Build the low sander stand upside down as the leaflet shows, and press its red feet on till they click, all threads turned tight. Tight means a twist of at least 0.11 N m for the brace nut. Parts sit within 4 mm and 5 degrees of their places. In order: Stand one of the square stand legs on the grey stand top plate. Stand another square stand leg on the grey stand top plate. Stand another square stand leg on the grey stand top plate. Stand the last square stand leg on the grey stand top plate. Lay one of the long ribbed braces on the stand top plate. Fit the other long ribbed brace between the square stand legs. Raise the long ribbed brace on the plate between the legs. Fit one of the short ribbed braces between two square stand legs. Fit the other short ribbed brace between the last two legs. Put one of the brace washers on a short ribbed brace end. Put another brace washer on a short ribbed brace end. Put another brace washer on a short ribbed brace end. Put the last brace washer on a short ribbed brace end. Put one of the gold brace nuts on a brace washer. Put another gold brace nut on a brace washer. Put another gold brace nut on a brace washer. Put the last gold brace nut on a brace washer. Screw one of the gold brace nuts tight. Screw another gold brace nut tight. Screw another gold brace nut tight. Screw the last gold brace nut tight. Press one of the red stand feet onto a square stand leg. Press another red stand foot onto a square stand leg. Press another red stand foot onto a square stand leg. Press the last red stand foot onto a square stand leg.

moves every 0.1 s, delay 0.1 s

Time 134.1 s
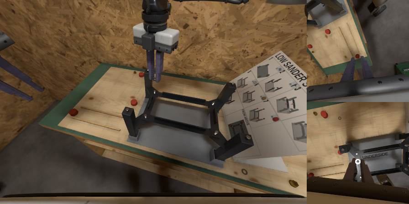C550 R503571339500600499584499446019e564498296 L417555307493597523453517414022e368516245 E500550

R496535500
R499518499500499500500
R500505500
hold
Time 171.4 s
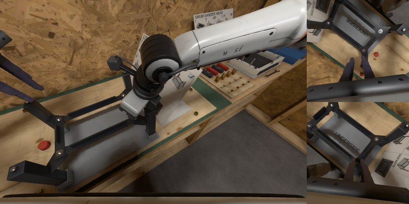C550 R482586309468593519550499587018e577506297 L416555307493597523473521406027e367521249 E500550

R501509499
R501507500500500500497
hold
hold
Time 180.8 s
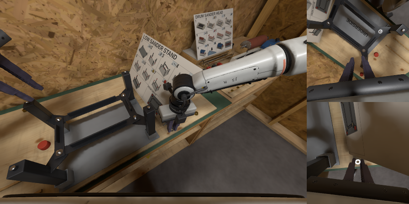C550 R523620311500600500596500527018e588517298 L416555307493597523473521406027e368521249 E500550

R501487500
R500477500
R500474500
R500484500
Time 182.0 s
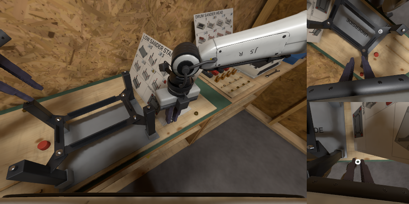C550 R519596310500600500593500536018e589507294 L416555307493597523473521406027e368521249 E500550

R482449497500490500500e487479495
R481449498499490500500e487480495
R480449498499490500500
R479450497500489500500
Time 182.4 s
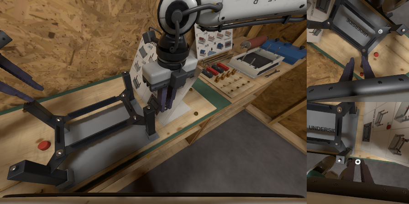C550 R510573309500600500587500550018e584497291 L416555307493597523473521406027e367521249 E500550

R477452497500488500500
R474453497500486500500
R471459497500484500500
R468484497500482500500
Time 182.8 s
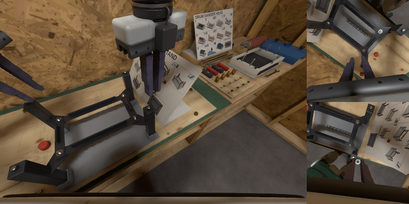C550 R499551308500600500575500566018e574490290 L416555307493597523473521406027e367521249 E500550

R468512497500481500500
R477536498500485500500
R488550499500490500500
R495554499500494501500e497520511
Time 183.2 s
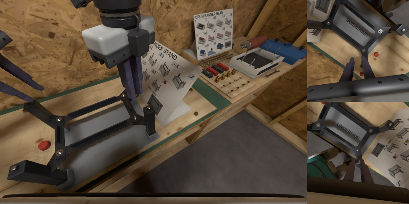C550 R488559306501600500556500583018e562492292 L416555307493597523473521406027e368521249 E500550

R497552500501496501500
R498544500
R499534500500498500500
R500519500
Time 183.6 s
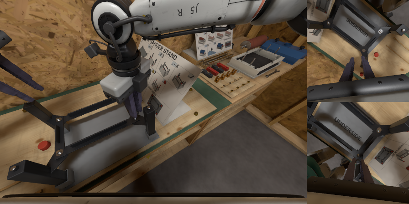C550 R487580306500600500551500586018e560501297 L416555307493597523473521406027e367521249 E500550

R500506500
hold
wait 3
R501499500
hold
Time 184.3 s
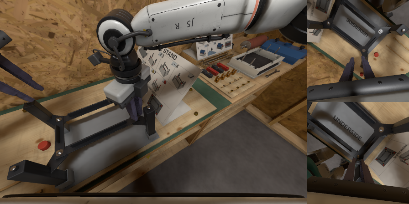C550 R487583306500600500551500586018e560503298 L416555307493597523473521406027e367521249 E500550

hold
hold
R497502502
R493505503
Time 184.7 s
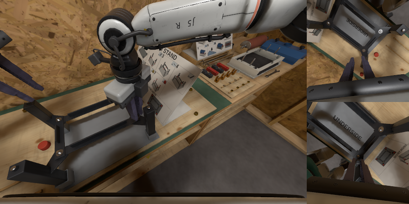C550 R487583306500600500551500586018e560503298 L416555307493597523473521406027e367521249 E500550

R492507503
R493506503
R496504502
R499503501
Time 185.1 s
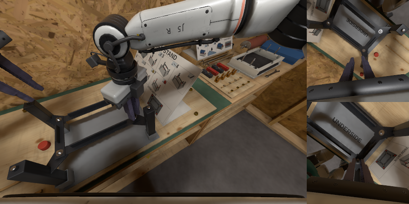C550 R484586308500600500551500586018e557505299 L416555307493597523473521406027e367521249 E500550

hold
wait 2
R499500499
hold
R500502499
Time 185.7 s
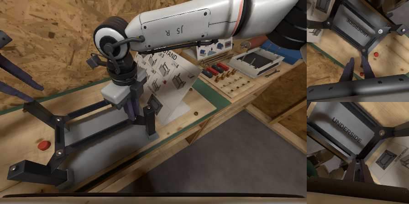C550 R484586308500600500551500586018e557505299 L416555307493597523473521406027e367521249 E500550

R500504500
R500506500
R500508500
hold
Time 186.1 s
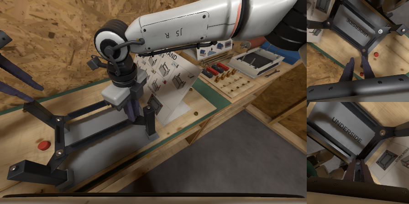C550 R483588308500600500551500586018e556506299 L416555307493597523473521406027e367521249 E500550

hold
hold
R500500500500500500509
hold
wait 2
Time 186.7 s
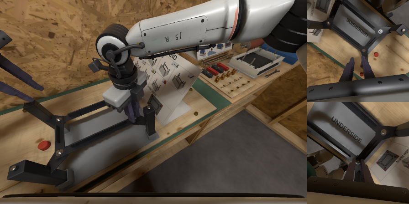C550 R484589308500600500551500586018e556507299 L416555307493597523473521406027e367521249 E500550

hold
hold
R500495500
R500486500
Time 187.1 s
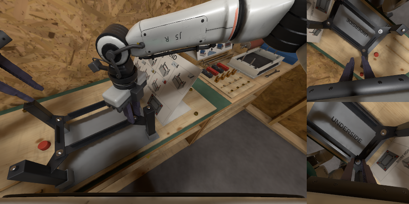C550 R483589308500600500551500586027e556507299 L416555307493597523473521406027e367521249 E500550

R501471502500501501507
R503455504501503501500
R508446507501505500500
R513445511501506500500
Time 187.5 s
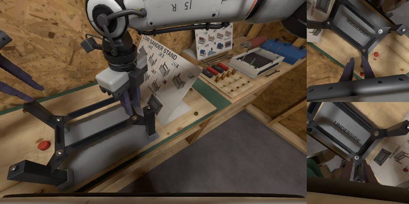C550 R485574309499600501553499585034e558501297 L416555307493597523473521406027e367521249 E500550

R518449517501507500500
R523453522502508500500
R528458526502509501500
R533464530502510501500e519487490
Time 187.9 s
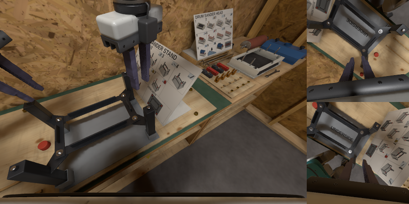C550 R493551317499600504563498578034e564492293 L416555307493597523473521406027e367521249 E500550

R537471534503510500500
R539478537503510500500
R541486539502511501500
R543494540503511501500
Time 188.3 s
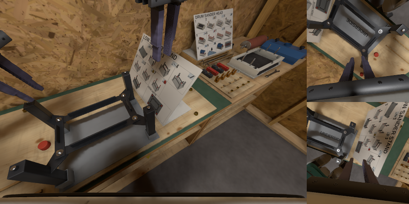C550 R508540330498600507573497569034e573489289 L416555307493597523473521406027e367521249 E500550

R543502540503511501500
R542508539503511502500
R540515538503510502500
R539522537503510501500
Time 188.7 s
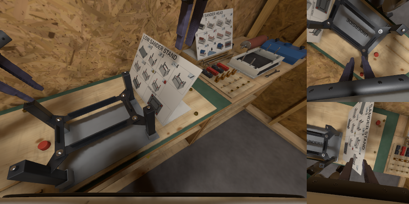C550 R529541350496599511585497553034e581493290 L416555307493597523473521406027e367521249 E500550

R537528535503510501500
R534533533503509502500
R531539530502508502500
R527544527502508501500
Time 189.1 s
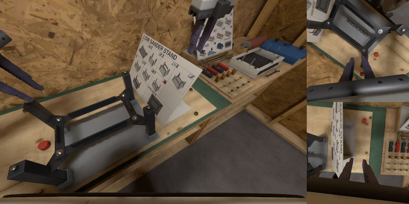C550 R545554365496599515591498540034e587500292 L416555307493597523473521406027e367521249 E500550

R523547523502508501500
R520549519502507502500
R517552516502506501500e507523504
R514555513502505501500e505522504
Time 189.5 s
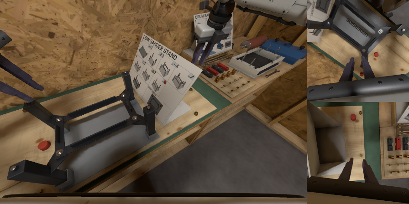C550 R555573374495598517595499531034e591512295 L416555307493597523473521406027e367521249 E500550

R510556510502504501500
R507556507501504501500
R504551504501503501500
R501541502501502501500
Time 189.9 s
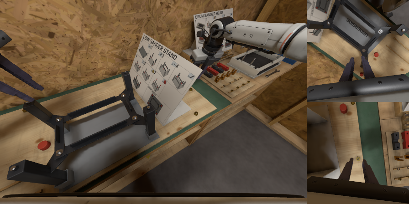C550 R560601379495598519597500523034e592523297 L416555307493597523473521406027e367521249 E500550

R501526501
R500510501
R500501500
hold
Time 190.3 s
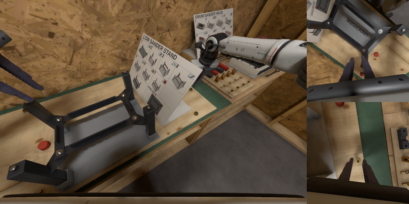C550 R560610379495598520598501522034e592529298 L416555307493597523473521406027e367521249 E500550

hold
R501507500500501499500
R502514500
R502517499501501500500
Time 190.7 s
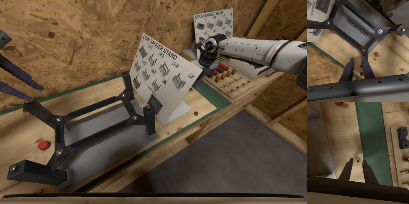C550 R560612379496598520598500521034e591529298 L416555307493597523473521406027e367521249 E500550

R501515499
R500512500500500500500
R500509500
hold
